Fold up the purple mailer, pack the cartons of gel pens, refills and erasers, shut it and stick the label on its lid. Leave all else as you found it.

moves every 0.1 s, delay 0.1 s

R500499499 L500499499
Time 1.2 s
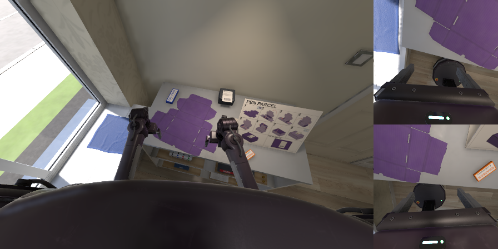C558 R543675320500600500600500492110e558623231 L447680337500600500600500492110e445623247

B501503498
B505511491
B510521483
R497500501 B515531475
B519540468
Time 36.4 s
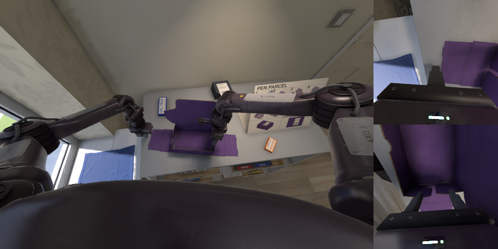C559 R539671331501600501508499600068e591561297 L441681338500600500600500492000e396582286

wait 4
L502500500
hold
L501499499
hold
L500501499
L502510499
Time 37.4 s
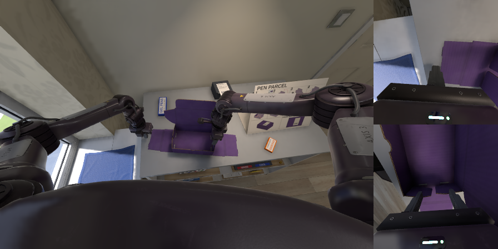C558 R539671331501600501508499600068e591561297 L441681338500600500600500492000e396582286

L503519499
L503518499
L503512500
L505505499
L508500499
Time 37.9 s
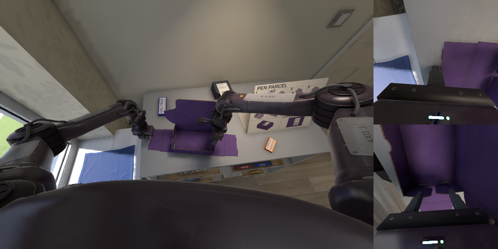C559 R539671331501600501508499600068e591561297 L442688338500600500600500492000e399585287

L508496499500500497500
L505490499500500493500
L506484499499500489500
L507481499499500485500
L510479499499500483500
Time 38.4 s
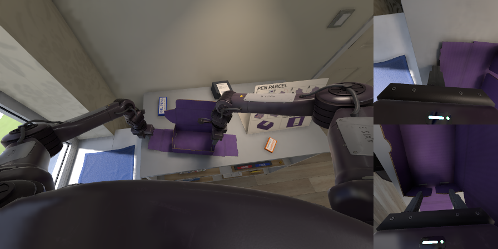C559 R539671331501600501508499600068e591561297 L444685338508600499599491492000e397584285

L513478498499500484500
L519482498499500486500
L524487498500501489500
L529493498501500493500
L532498498503499496500
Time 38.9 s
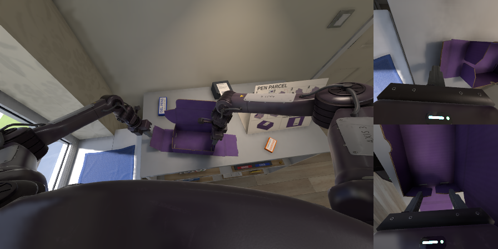C558 R540671331501600501508499600068e592561297 L450675337534594498594466492000e392582281

L531492499507497498500e499501498
L527485499510496500500
L526481500513496503500
L525481501514495505540
L517487501509497503540
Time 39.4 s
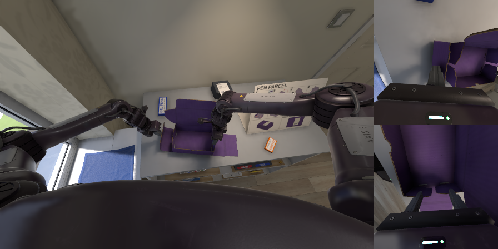C558 R539671331501600501508499600068e591561297 L465670337535593513594466492000e390582279

L507496501503499500540
L502500501501500500540
L500500500500500500540
L501500500500500500539
hold
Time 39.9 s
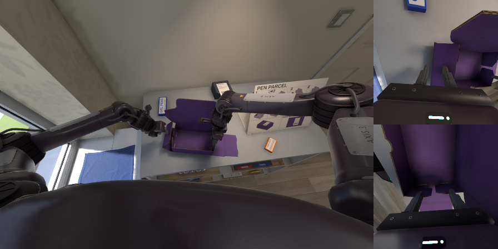C558 R539671331501600501509499600068e591561297 L469667337532592522595469492042e390583278

hold
hold
hold
L516501500506497498500
L531502501512495495500
L535505500513495494500
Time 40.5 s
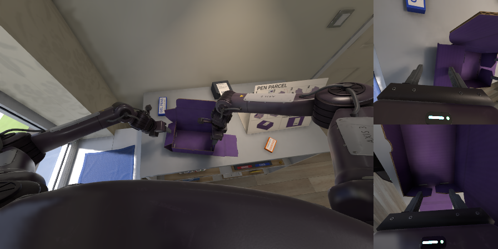C558 R539671331501600501509499600068e591561297 L472667338533591525594468492066e390583277

L530509500511496495500
L525513500509497498500
L519517499507497502500
L512518499505498508500
L506517499504500514500e519511512
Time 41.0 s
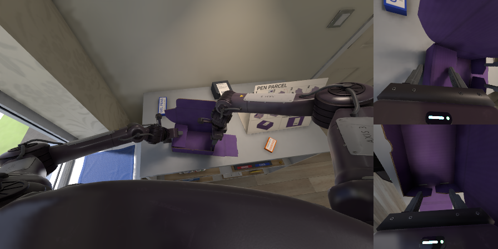C558 R539671332500600501509499600068e591561298 L487673338535582545593464493066e395592275

L497515500503500517500
L490514501502500517500
L488515501501500516500
L489516502501500514460
L494510502500500509460
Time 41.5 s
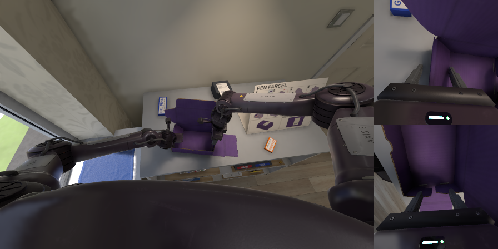C558 R539671331500600501509499600068e591561297 L485681338511586549599493492067e403597280

L498502501500500503460
L499499500500500500460
L499499500500500500460
L497500501500499501465
hold
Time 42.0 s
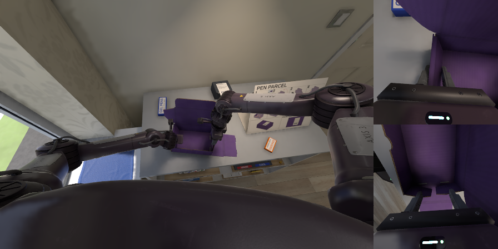C558 R538671331500600501508499600068e591561298 L484684339505587550600499491027e406598281

R501507497
hold
L503500500
hold
hold
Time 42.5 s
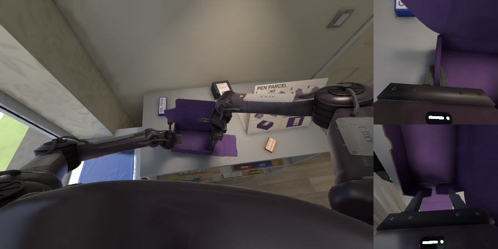C558 R539671332501600501508499600068e591561298 L482684339504587550600500491009e406598281

L503504500500499500508
L503508500
L503513500
L503517500
L503517500
R501505497
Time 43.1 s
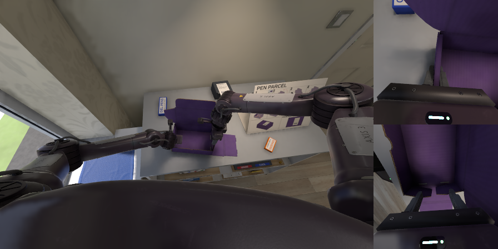C558 R539671332501600501508499600068e591561299 L483686340504587549600500491010e407599282

R503496497
R507485496499500500460 L503509501502499500490
R515482497500503501460 L503506501
R522487496500507501460 L502502500
R526493495500518500500
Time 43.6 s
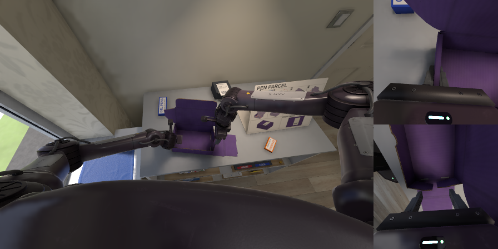C558 R544666330500600500512500599063e595558296 L483686339504587548600500491010e407599281

R528497495500528500460
R528500494500531500460e518501486 L502502500
R527501494500532500473e517500486
R527501495500532500500 Le502498505
R528501494500532500500
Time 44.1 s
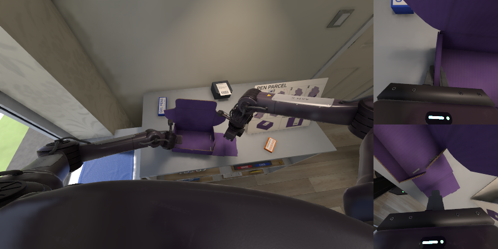C558 R558665327500600500561500579000e607558287 L483686339504587548600501491009e406599280

R527502495500532500500
R527505495500532500500
R525508497500532500500
R523513498500532500500
R518518500500532500500e501509496
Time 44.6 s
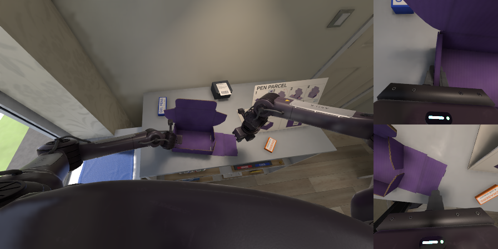C558 R573668325500600500596500528000e615561278 L482686339504587548600501491009e406598281

R513523501500529500500
R510524503500519500500
R508522502500508500500
R505513501
R501505500
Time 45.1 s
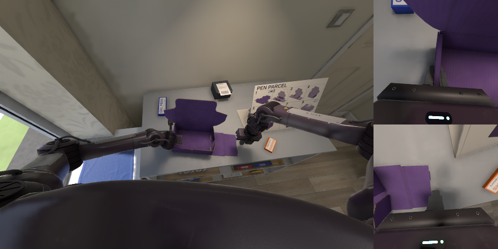C558 R580680326500600500600500491000e614567276 L482686339504587548600501491009e406598281

hold
hold
hold
R499510500500501500500
R497520499
R497519499
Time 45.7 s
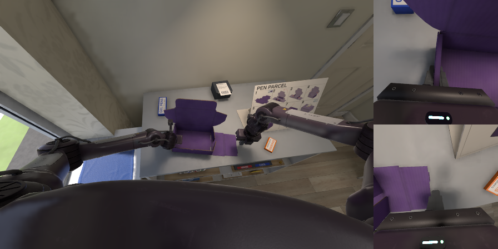C558 R580683326500600500600500491000e613568277 L482686339504587548600501491009e406599281

R498512499
R495505500501501500500
R492500500
R491496500500500503500
R495491500500500507500
